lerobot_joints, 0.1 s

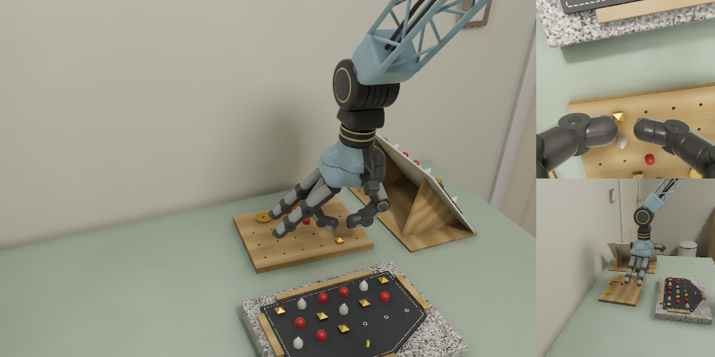R joints 32 54 14 87 -12 40 -79, 762 -279 72, 3 6 -100, 45 89 7, 13, tips 0 -19 158, 30 124 157, 0 17 160, -30 122 159. Torso joints 594. Camera 204 274 640, 71 -49 -52, -57 -82 0
{"j1.pos": 32.1, "j2.pos": 54.3, "j3.pos": 13.8, "j4.pos": 87.0, "j5.pos": -11.7, "j6.pos": 39.9, "j7.pos": -78.5, "grip.pos": 9, "thumb_x.pos": 0.0, "thumb_y.pos": -19.2, "thumb_z.pos": 157.5, "index_x.pos": 30.3, "index_y.pos": 124.4, "index_z.pos": 157.2, "middle_x.pos": 0.0, "middle_y.pos": 17.4, "middle_z.pos": 160.4, "ring_x.pos": -30.3, "ring_y.pos": 122.1, "ring_z.pos": 159.3, "t1.pos": 593.9}

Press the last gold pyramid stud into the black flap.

{"j1.pos": 32.9, "j2.pos": 56.8, "j3.pos": 15.2, "j4.pos": 83.2, "j5.pos": -14.3, "j6.pos": 41.8, "j7.pos": -84.8, "grip.pos": 8, "thumb_x.pos": 0.0, "thumb_y.pos": -18.8, "thumb_z.pos": 157.6, "index_x.pos": 30.3, "index_y.pos": 124.6, "index_z.pos": 157.6, "middle_x.pos": 0.0, "middle_y.pos": 17.5, "middle_z.pos": 160.4, "ring_x.pos": -30.3, "ring_y.pos": 124.8, "ring_z.pos": 156.8, "t1.pos": 594.0}
